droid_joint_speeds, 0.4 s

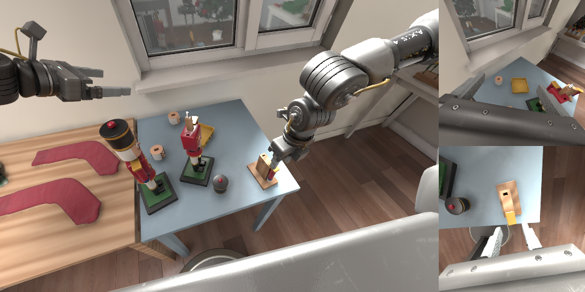R joints 119 40 -122 142 -65 1 -8, 376 -264 157, 5 2 -100, 26 -97 0, 42. L joints 76 49 -43 118 -68 -12 -80, 593 184 362, 62 -62 -48, -74 -67 -8, 110. Torso joints 658. Base. Camera 125 -15 608, 61 -13 -78, -20 -98 0

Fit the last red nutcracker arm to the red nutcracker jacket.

[-0.06, -0.01, -0.01, -0.01, 0.00, -0.06, -0.01, 0.68, 0.00, 0.00, 0.00, -0.01, 0.00, 0.00, -0.01, 0.00, 0.000, 0.000, 0.000, 0.000]
